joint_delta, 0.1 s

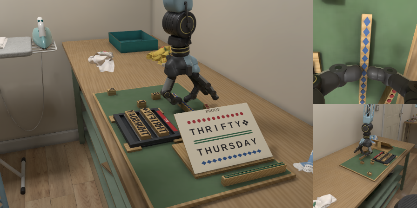R joints -39 75 -2 99 5 1 13, 552 366 40, 9 3 -100, 93 36 10, 7, tips 0 -17 158, 30 109 169, 0 13 160, -30 112 166. Torso joints 843. Camera 452 -630 484, 0 91 -41, 100 0 1

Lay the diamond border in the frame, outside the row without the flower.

R501467500533499500498493t500503499i500504497m500496498r500492505
